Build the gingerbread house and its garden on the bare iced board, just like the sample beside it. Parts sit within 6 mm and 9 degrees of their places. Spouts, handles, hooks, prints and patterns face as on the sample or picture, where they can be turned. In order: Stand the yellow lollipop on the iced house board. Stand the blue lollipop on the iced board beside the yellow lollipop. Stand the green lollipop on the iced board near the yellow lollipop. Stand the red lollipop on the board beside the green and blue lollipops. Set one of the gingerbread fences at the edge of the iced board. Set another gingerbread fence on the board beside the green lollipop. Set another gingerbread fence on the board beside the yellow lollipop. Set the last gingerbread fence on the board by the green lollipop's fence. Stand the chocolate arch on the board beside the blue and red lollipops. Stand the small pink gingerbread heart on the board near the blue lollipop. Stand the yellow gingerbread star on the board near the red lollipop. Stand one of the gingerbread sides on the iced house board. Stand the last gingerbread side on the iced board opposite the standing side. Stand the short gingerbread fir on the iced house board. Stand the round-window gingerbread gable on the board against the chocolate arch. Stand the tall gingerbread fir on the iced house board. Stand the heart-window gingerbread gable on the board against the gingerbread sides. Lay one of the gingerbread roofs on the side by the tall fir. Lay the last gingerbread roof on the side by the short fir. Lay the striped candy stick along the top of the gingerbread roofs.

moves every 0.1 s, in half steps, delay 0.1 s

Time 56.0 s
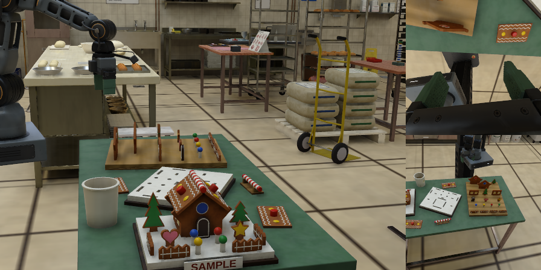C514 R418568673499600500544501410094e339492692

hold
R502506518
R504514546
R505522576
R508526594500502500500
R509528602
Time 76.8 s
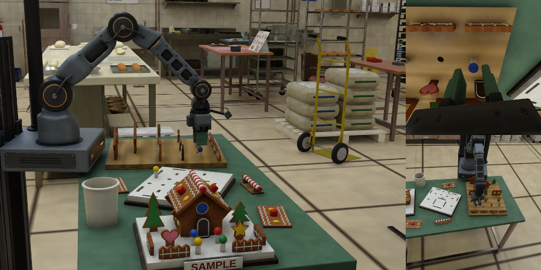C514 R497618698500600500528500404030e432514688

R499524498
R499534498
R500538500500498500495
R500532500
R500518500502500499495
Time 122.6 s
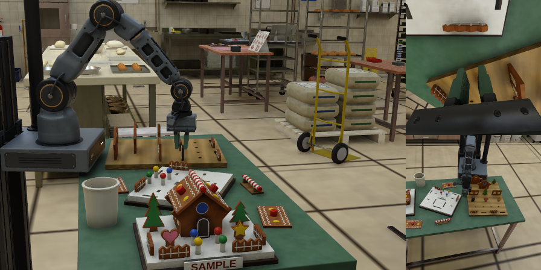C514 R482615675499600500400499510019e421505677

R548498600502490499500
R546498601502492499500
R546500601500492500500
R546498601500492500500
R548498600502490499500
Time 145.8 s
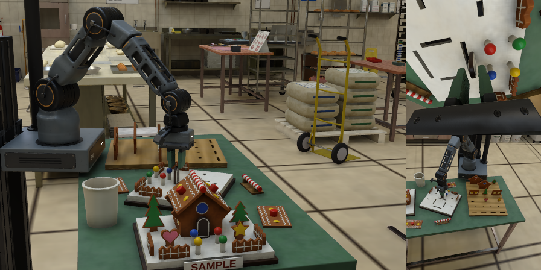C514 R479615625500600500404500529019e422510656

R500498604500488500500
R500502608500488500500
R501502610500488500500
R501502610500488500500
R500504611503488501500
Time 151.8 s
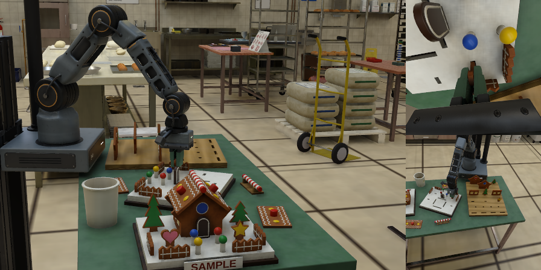C514 R478622645500600500404500529007e425509664

R500518500
R500510500
hold
hold
R500502500500500500512
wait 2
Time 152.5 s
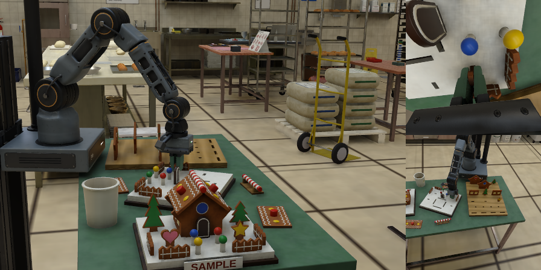C514 R478626645500600500404500529007e426511663

hold
hold
hold
hold
hold
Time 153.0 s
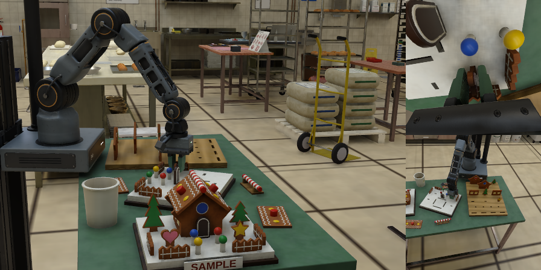C514 R478626645500600500404500529019e426511663

hold
hold
R500472500
R499446506
R498434523500498500500
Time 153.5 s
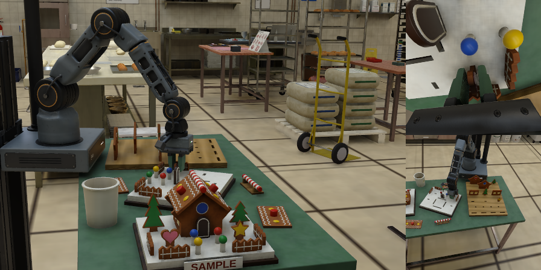C514 R478624645500600500404500529019e425510663

R498442547500496500500
R500458575500492500500
R497476596500490500500
R499492609501488502500
R499500614501488502500
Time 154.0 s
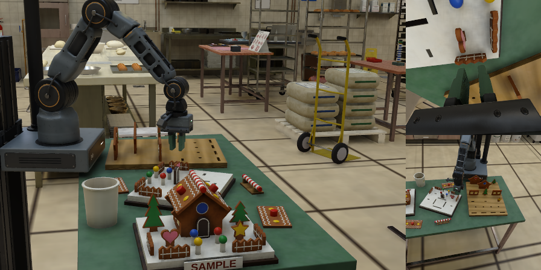C514 R478611660500600500403501524019e417503672

R499502614500488500500
R497502615502488499500
R496502616502488499500
R499502616501488502500
R499502616501488502500
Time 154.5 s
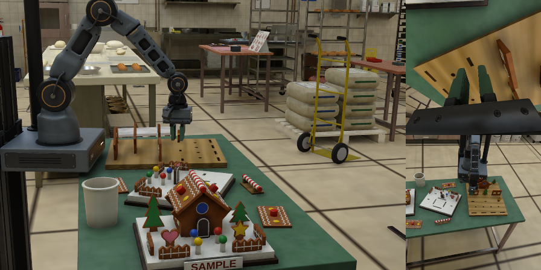C514 R477611690500600500401500514019e417502684

R499504616502488499500
R497502615502488499500
R499502616500488500500
R499502616501488502500
R499502616503488501500
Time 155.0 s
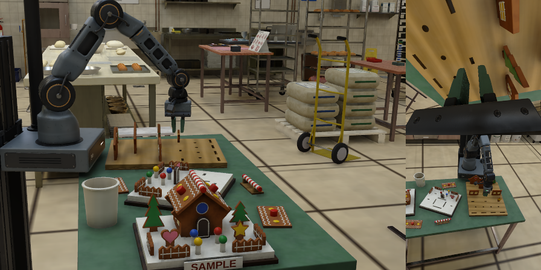C514 R477612720500600499400500503019e418505697

R497502615502488499500
R499504609502488499500
R498514590500490500500
R499520563
R500516532501498502500
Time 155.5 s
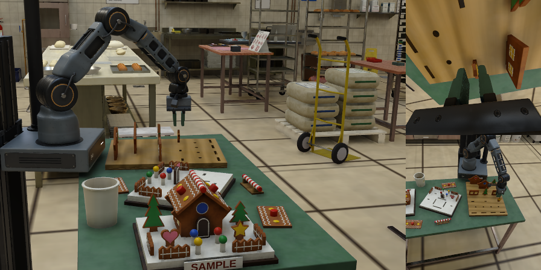C514 R476613748500600499400500492019e420512710

R501506512503498501500
hold
hold
R501512497500500500495
R501526497
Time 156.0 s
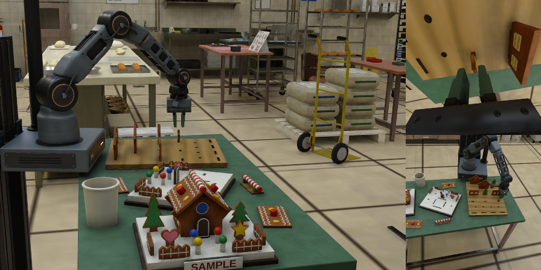C514 R476615752500600500400500491019e421514713

R499540498
R500544500
R500534500500500500496
R501518502
R500508500500500500497
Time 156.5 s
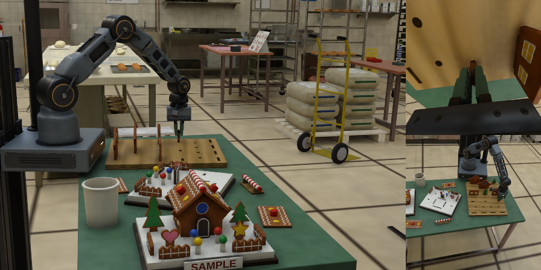C514 R476624752500600500400500491010e425518715

hold
hold
R502474499
R501448494500500500497
R499440469501502497505
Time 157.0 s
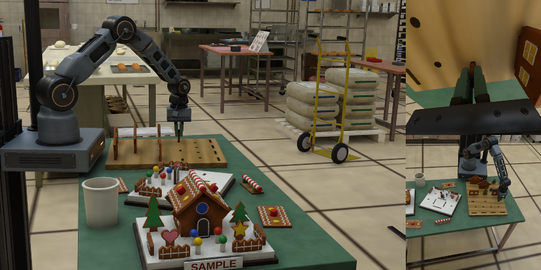C514 R476623752499600500400499491007e424517715

R495452438500506500500
R493468411500508500500
R493482392498508501500
R493490385498508501500
R494492384500508500500
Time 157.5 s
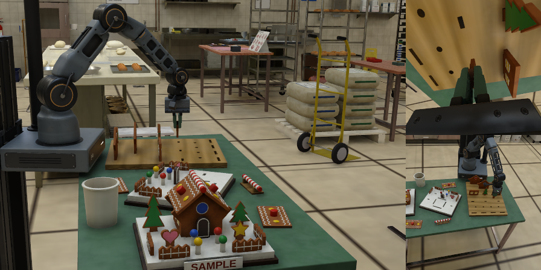C514 R475612735500600500400500496007e418507703

R493492382500508500500
R491492383498510501500
R493492385497510499500
R494492384497508499500
R493492382498508501500
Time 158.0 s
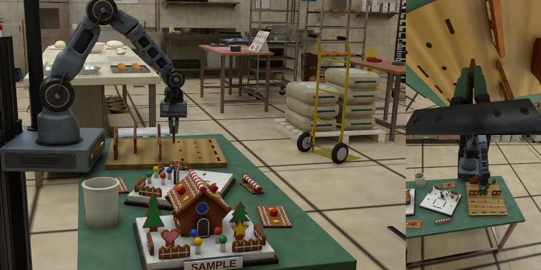C514 R473610705500600500400500504007e414501689

R493492382500508500500
R493492382500510500500
R493492382497510499500
R493492382497508499500
R493492382498508501500
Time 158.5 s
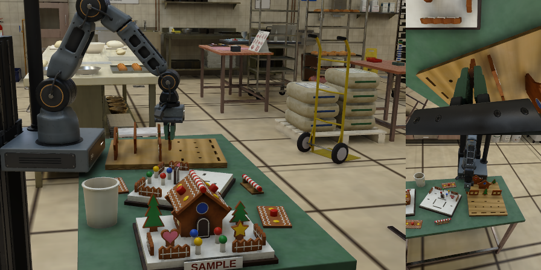C514 R471608674500600501401500512007e410498678

R493490382498508501500
R494492384498508501500
R494492384498508501500
R493492382498510501500
R493490382497510499500
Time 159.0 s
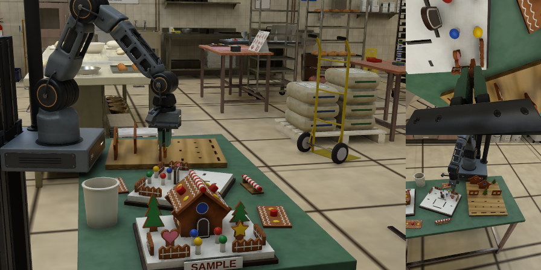C514 R469606644500600501402500519007e410499667

R493492382499508498500
R494496384500508500500
R494508391498508501500
R495530414498506501500
R498552439498504501500
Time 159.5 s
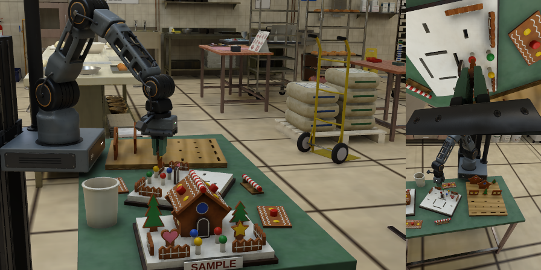C514 R467605614500600500404500527007e412504654

R499562467
R502558489
R502536499
hold
hold
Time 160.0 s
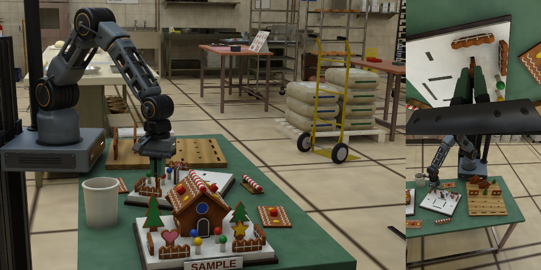C514 R466618606500600500404500529007e417511646

hold
R501502502
R502504503
R501506502
R500510500
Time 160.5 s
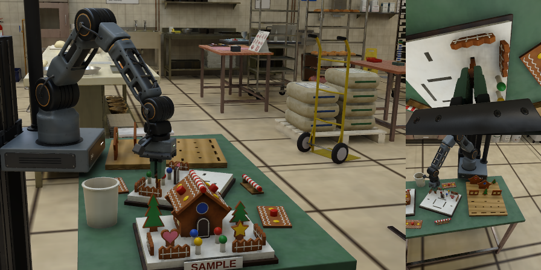C514 R466618606500600500404500529007e418511646

R500514500
R500518500
R500520500
R500518500
R500510500
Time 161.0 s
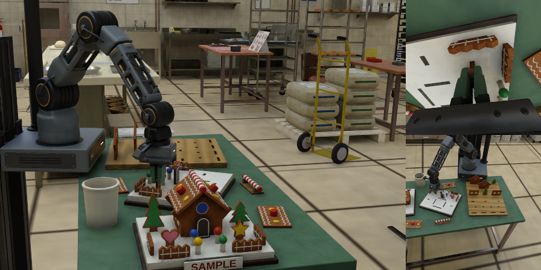C514 R466623606500600500404500529007e419513645

hold
hold
R500502500500502500512
hold
hold
hold
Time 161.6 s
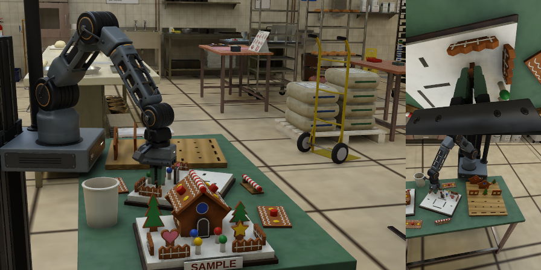C514 R466623606500600500404500530007e420514645

hold
hold
hold
hold
R500472500
R501444504
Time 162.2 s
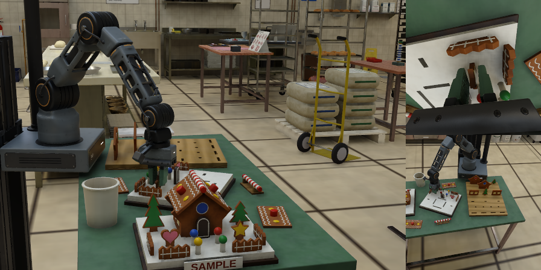C514 R466623606500600500404500530019e420514645

R499432524500498500500
R497440550500496500500
R495454578500492500500
R491470598502492499500
R492484611502492499500
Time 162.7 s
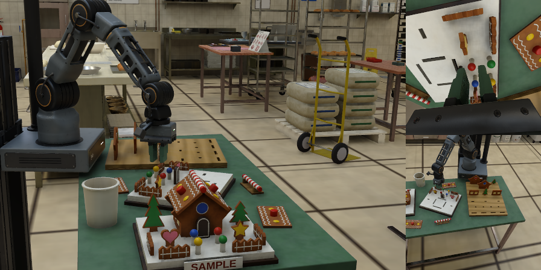C514 R466608618500600499403500526019e413505654

R493492615500492500500
R492496618501490502500
R491496619501490502500
R491494619502490499500
R492494618502490499500
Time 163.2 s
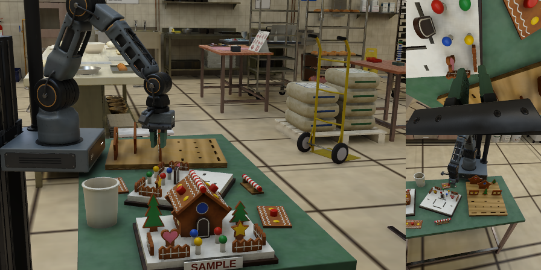C514 R463606649500600499402500518019e407498668

R492494618503492501500
R494494620501492502500
R492494621500490500500
R491494619502490499500
R493496618503490501500
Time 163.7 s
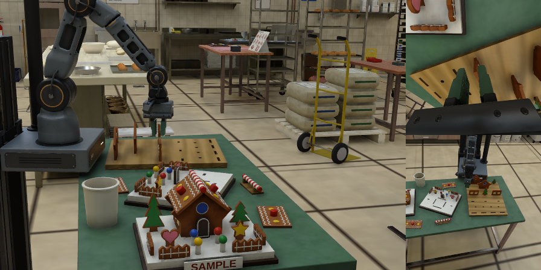C514 R461604680500600499400500509019e401495679

R492494618503492501500
R494494620503492501500
R492494621502490499500
R492494621500490500500
R494494620501490502500
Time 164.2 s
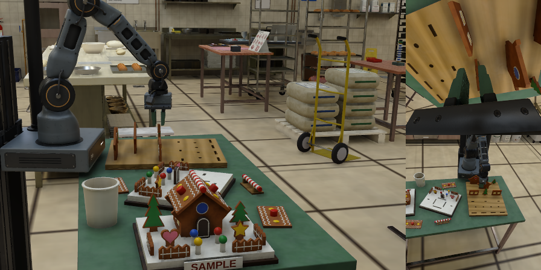C514 R459603710501600499400501501019e400495688

R493496618503492501500
R491500617503492501500
R492510611503492501500
R495522600502492499500
R499540573500494500500
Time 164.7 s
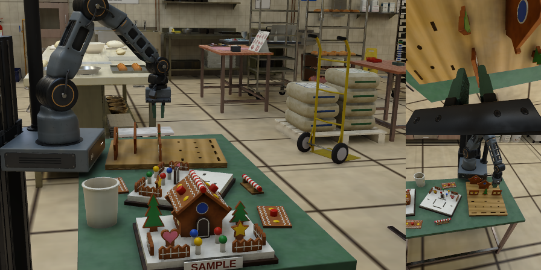C514 R457603740500600500400500493019e404498699

R498548544
R501536519
hold
hold
hold
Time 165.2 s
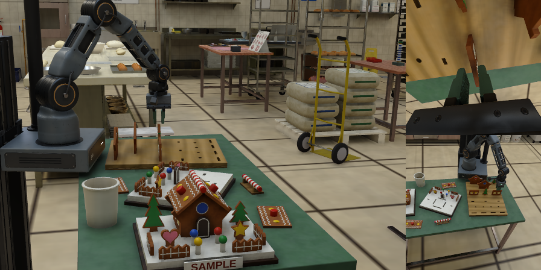C514 R456611748500600499400500491019e409503708

R500514500500500500495
R500528500
R500542500
R500546500
R499536498
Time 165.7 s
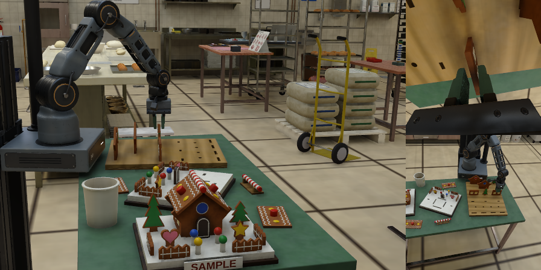C514 R456617748500600499400500491017e411505709

R500520500502500499496
hold
R500502500500500500497
hold
hold
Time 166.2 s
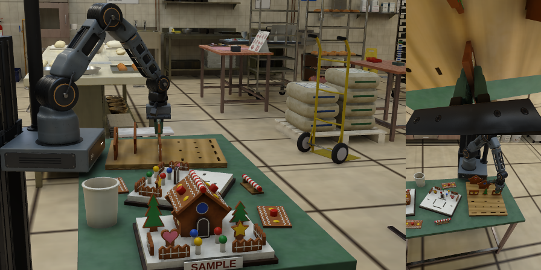C514 R456621748500600500400500491008e413507711

R502474499
R504450495500498500497
R515440476500492500500
R527452451500486500500
R541470424500478500500
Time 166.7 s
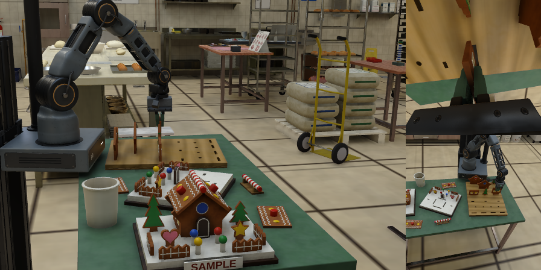C514 R458612745500600500401500487007e410504707

R550486409500472500500
R551494401500470500500
R552496398499470498500
R549494397499470498500
R549494397497468499500
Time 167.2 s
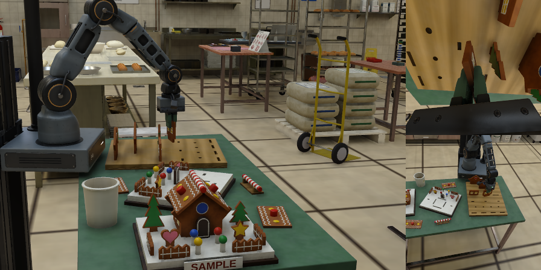C514 R471609720500600501407500463007e413501696

R546494397497468499500
R545496395500470500500
R541496393500470500500
R539496392497468499500
R537494393497468499500
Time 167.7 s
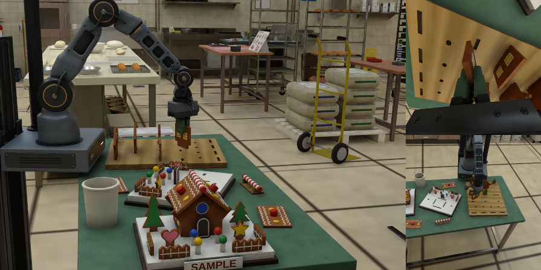C514 R482607693500600501421500439007e417502686

R536494392497470499500
R533496391500470500500
R530496391500468500500
R527496390497468499500
R525494390497470499500
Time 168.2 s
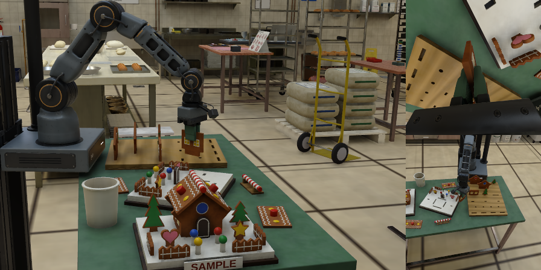C514 R491606665500600501442501419007e422506675

R520494390500470500500
R520498390500470500500
R519512398497472499500
R515526411497476499500
R509542438499482498500
